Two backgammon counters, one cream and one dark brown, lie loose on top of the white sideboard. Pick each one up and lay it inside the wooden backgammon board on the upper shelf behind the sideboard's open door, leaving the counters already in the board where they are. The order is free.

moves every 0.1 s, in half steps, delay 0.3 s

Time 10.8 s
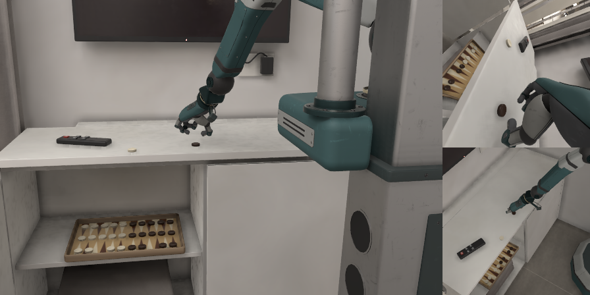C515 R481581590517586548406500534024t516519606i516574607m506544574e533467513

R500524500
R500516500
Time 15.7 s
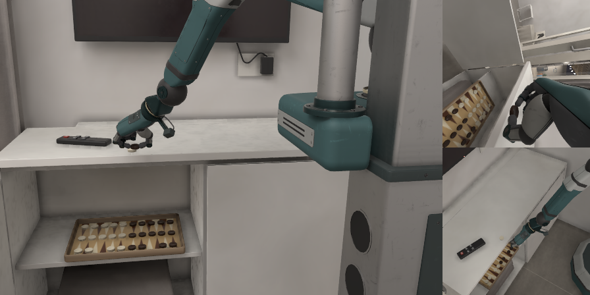C515 R439580550496580560400500493013t517526607i518563608m506544568e515466493

R500510500e500512500
R500520500e502520500
R502526500e502528500
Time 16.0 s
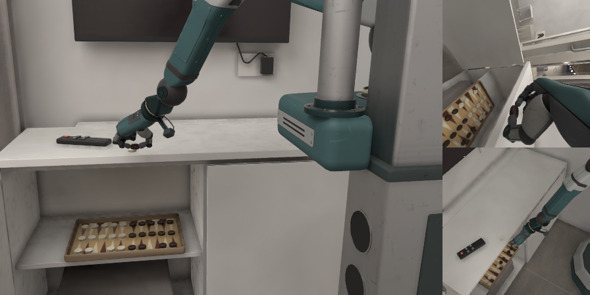C515 R439581550496580560400500493013t517526607i518563608m506544568e515466493

R500532500e500534500
R500540502e500540500
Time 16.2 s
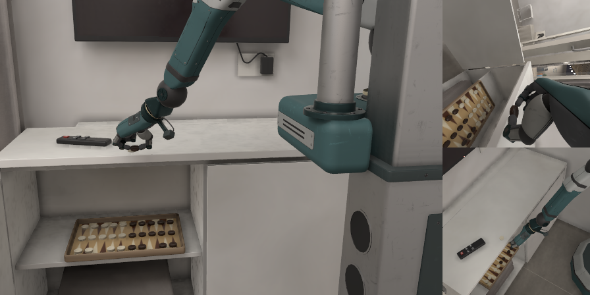C515 R439583550496580560400500493013t517526607i518563608m506544568e515469493

R500548500e498546500
R500554500e497550503
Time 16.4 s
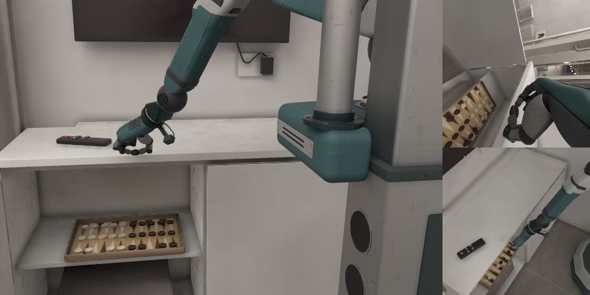C515 R439587550496580560400500493013t517526607i518563608m506544568e515472493

R500544500e498542500
R502536500e500538500
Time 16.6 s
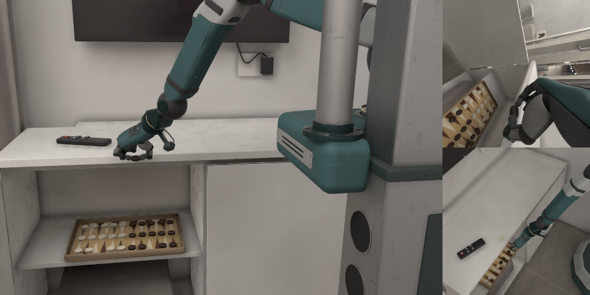C515 R440592550496580560400500493013t517526607i518563608m506544568e515477493

R502540500e500540500
R500540500e500540500
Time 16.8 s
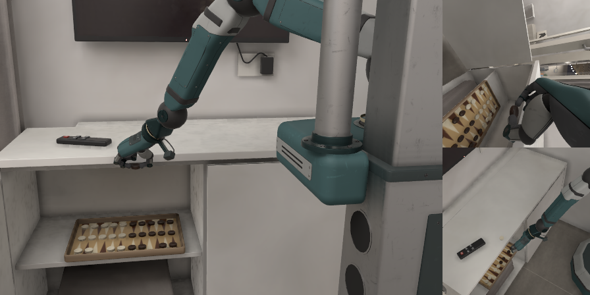C515 R439597550496580560400500493013t517526607i518563608m506544568e514482494

R500540500e500540500
R500540500e500542500
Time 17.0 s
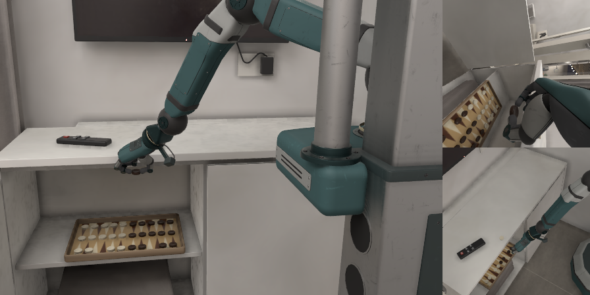C515 R440603550496580560400500493013t517526607i518563608m506544568e515487494

R500540500e500542500
R500540500e500540500
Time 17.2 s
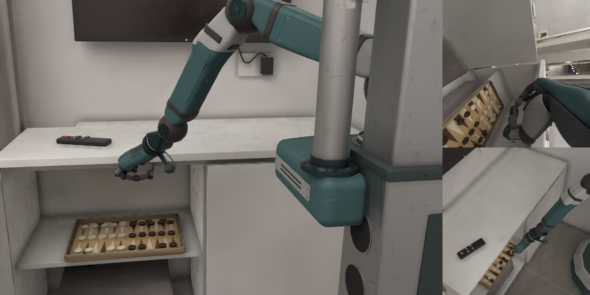C515 R440607550496580560400500493013t517526607i518563608m506544568e515491494

R500540500e500540500
R500538500e500540500
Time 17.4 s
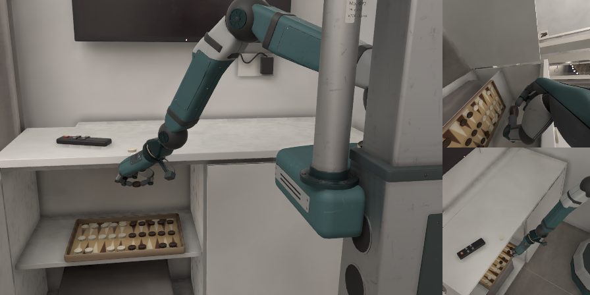C515 R440611550496580560400500493013t517526607i518563608m506544568e515496494

R500540500e500540500
R500540500e500540500
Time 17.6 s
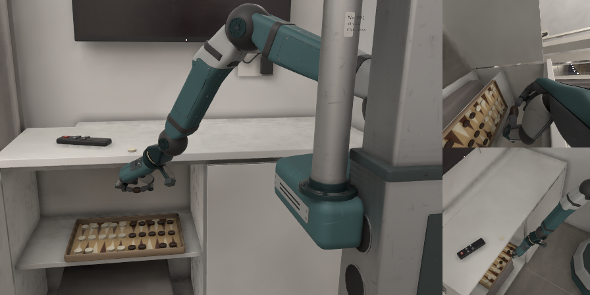C515 R440615550496580560400500493013t517526607i518563608m506544568e515500494

R500540500e500540500
R500538500e500538500
